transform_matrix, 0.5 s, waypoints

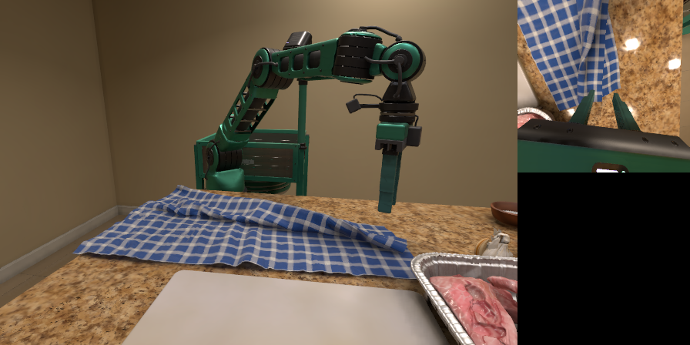R 779 461 986, 0 0 -100, -94 34 0, 44. Camera 1426 323 1207, -95 -20 -25, -20 98 0
matrix: -0.340 -0.940 -0.002 0.779 -0.940 0.340 -0.003 0.461 0.004 0.001 -1.000 0.986; gripper: 0.044

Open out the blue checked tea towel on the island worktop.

matrix: -0.245 -0.969 -0.006 0.821 -0.969 0.245 -0.003 0.463 0.004 0.005 -1.000 0.943
